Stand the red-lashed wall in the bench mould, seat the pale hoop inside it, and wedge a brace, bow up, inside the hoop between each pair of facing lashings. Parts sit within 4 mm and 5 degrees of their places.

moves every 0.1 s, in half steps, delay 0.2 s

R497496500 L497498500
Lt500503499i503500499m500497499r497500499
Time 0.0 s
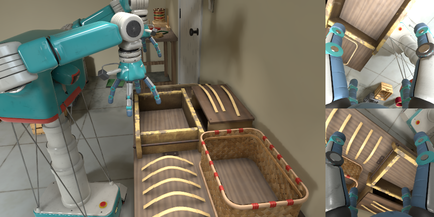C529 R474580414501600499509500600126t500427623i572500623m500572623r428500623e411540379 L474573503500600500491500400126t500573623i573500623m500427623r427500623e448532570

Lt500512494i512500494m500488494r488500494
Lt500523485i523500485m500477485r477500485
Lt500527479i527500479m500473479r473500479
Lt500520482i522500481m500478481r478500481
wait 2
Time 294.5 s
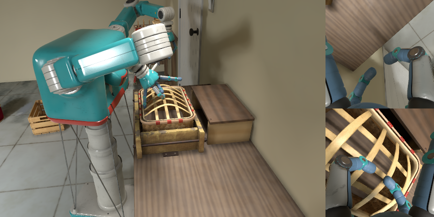C529 R496609480561579506510500401021t500483611i595500610m500517611r404500609e489540415 L502598583500600500401500489021t500517611i596500609m500483611r404500609e454543638

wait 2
R500498500r499500500
R503498500
Rr499500499
hold
Rr498500498
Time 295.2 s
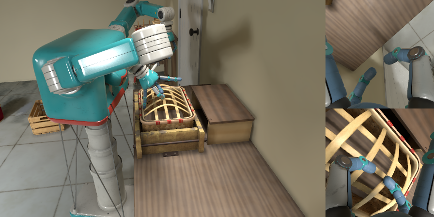C529 R496610480561579506510500401021t500483611i595500610m500517611r404500609e489540415 L502598583500600500401500489021t500517611i596500609m500483611r404500609e454543638

hold
R499496502499500502500
R503494502498500506500
R506490502499500512500
R510482500498500519500
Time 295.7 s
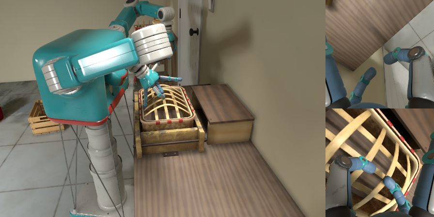C529 R496609480560580506510500401021t500483611i595500610m500517611r405500610e489539414 L502598583500600500401500489021t500517611i596500609m500483611r404500609e454543638

R512476501499500524500
R506474502498500526500
R499474502498498529500e489486484
R497472500497498530500
R497472500497500530500
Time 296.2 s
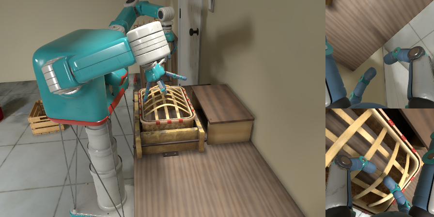C529 R498604480540592504510500401021t500483611i595500610m500517611r405500610e486536409 L502598583500600500401500489021t500517611i596500609m500483611r404500609e454543638

R497472500498500529500
R497474500498500529500
R496472495496500529500
R494470488496500529500
R490466460498500523500
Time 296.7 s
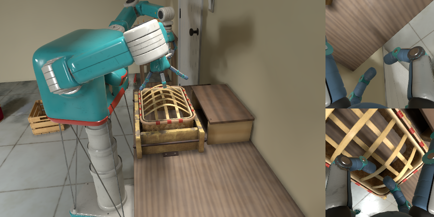C529 R497597480513599501511500401021t500483611i595500610m500517611r405500610e485536407 L502598583500600500401500489021t500517611i596500609m500483611r404500609e454543638

R485462426498500516500
R483462407
R482462401500500503500
R482464401e433490412
R482466401
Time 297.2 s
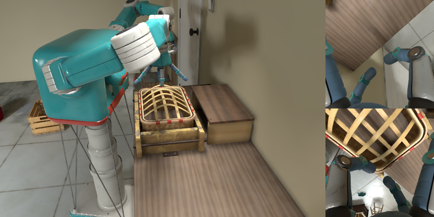C529 R493588460500600500511500401021t500483611i595500610m500517611r405500610e477536390 L502598583500600500401500489021t500517611i596500609m500483611r404500609e454543638

R483468410
R486474422
R491480446
R494486465
R498492483
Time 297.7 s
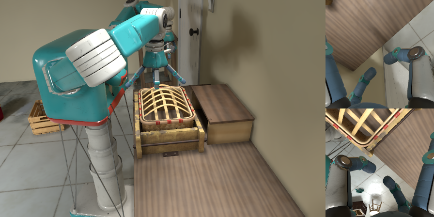C529 R489581438500600500510500401021t500483611i595500610m500517611r405500610e460535372 L502598583500600500401500489021t500517611i596500609m500483611r404500609e454543638

R498496496
hold
hold
hold
hold
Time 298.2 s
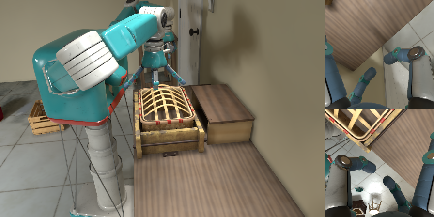C529 R489580436499600500511500401021t500483611i595500610m500517611r405500610e458535371 L502598583500600500401500489021t500517611i596500609m500483611r404500609e454543638

hold
hold
hold
hold
hold
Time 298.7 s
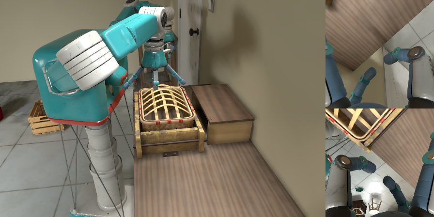C529 R489580436499600500510500401021t500483611i595500610m500517611r405500610e458535371 L502598583500600500401500489021t500517611i596500609m500483611r404500609e454543638

hold
hold
hold
hold
hold
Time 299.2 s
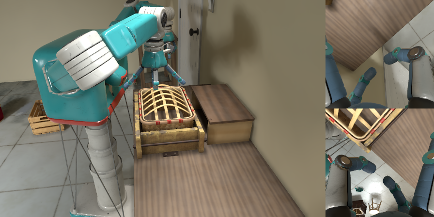C529 R489580436499600500510500401021t500483611i595500610m500517611r405500610e458535371 L502598583500600500401500489021t500517611i596500609m500483611r404500609e454543638

done
